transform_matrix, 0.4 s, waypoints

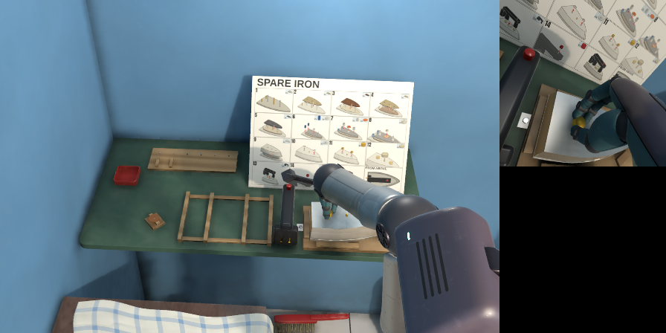R 452 -205 918, -1 1 -100, 50 -87 -1, 8, tips 16 35 124, 24 58 126, 5 59 125, -10 43 56, -22 42 51. Base. Camera -202 623 2014, 56 -48 -67, -66 -75 0
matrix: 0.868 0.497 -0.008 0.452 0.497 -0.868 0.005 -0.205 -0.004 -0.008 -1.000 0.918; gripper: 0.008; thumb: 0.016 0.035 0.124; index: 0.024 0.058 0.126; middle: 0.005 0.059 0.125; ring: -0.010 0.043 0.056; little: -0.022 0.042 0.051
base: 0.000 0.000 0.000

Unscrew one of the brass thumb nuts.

matrix: 0.503 0.864 -0.001 0.452 0.864 -0.503 0.004 -0.206 0.003 -0.003 -1.000 0.920; gripper: 0.000; thumb: 0.014 0.048 0.120; index: 0.023 0.051 0.124; middle: 0.006 0.054 0.123; ring: -0.010 0.044 0.056; little: -0.021 0.041 0.051
